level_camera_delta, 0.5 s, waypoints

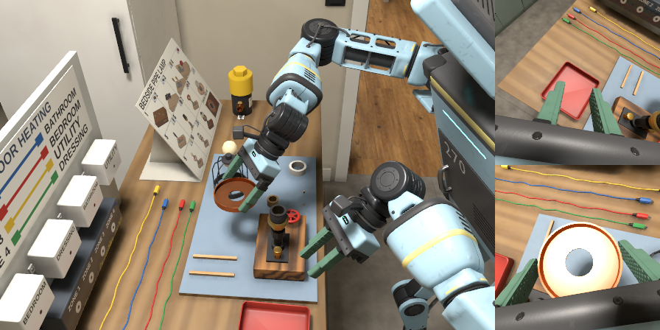R -59 759 815, -59 77 -22, -35 0 94, 107. L 88 687 543, -68 71 -18, -25 0 97, 35. Base. Camera 927, -3 64 77, 100 4 0

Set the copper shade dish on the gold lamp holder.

R576437437500488500488 L500501500501501500500 B500500500
